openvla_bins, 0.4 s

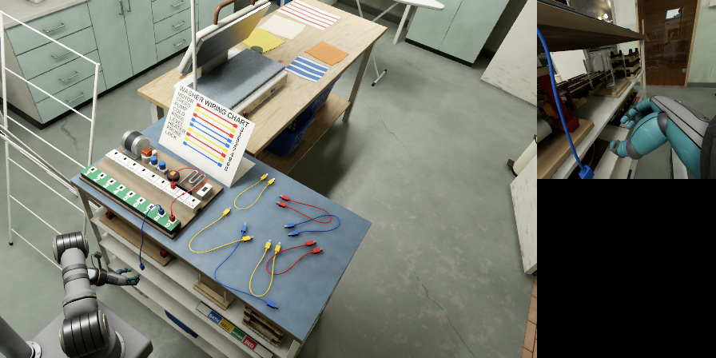R -541 378 1533, 35 -5 94, 84 46 -29, 30, tips 12 18 104, 17 61 105, 3 61 105. Base. Camera 2156, 12 -67 -73

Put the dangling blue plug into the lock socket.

118 126 181 116 117 124 124 128 125 128 128 131 128 128 132 128 128 128 128
